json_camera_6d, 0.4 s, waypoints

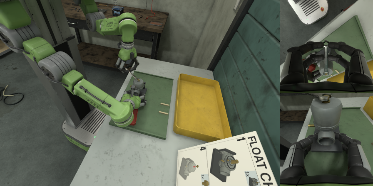R -23 14 748, 18 -27 94, 97 22 -12, 29, tips 19 -22 146, 18 22 146, -18 50 146, -18 -49 146. L -71 -128 766, -7 69 72, 81 -39 44, 9, tips 19 11 129, 18 -14 129, -18 -12 128, -18 11 128. Base. Camera 591, 7 -69 -72
{"right": {"position": [-0.023, 0.014, 0.748], "rotation": [0.178, -0.935, -0.307, 0.967, 0.224, -0.122], "gripper": 0.029, "thumb": [0.019, -0.022, 0.146], "index": [0.018, 0.022, 0.146], "middle": [-0.018, 0.050, 0.146], "ring": [-0.018, -0.049, 0.146]}, "left": {"position": [-0.071, -0.128, 0.766], "rotation": [-0.587, -0.614, 0.527, 0.806, -0.390, 0.445], "gripper": 0.009, "thumb": [0.019, 0.011, 0.129], "index": [0.018, -0.014, 0.129], "middle": [-0.018, -0.012, 0.128], "ring": [-0.018, 0.011, 0.128]}, "base": [0.000, 0.000, 0.000]}

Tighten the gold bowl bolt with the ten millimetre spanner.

{"right": {"position": [-0.025, 0.019, 0.752], "rotation": [0.173, -0.932, -0.318, 0.968, 0.220, -0.117], "gripper": 0.014, "thumb": [0.018, 0.009, 0.130], "index": [0.018, -0.021, 0.121], "middle": [-0.018, -0.005, 0.131], "ring": [-0.018, 0.005, 0.131]}, "left": {"position": [-0.079, -0.123, 0.762], "rotation": [-0.679, -0.564, 0.470, 0.731, -0.460, 0.504], "gripper": 0.000, "thumb": [0.019, 0.005, 0.125], "index": [0.018, 0.004, 0.117], "middle": [-0.018, 0.003, 0.118], "ring": [-0.019, -0.003, 0.118]}, "base": [0.000, 0.000, 0.000]}
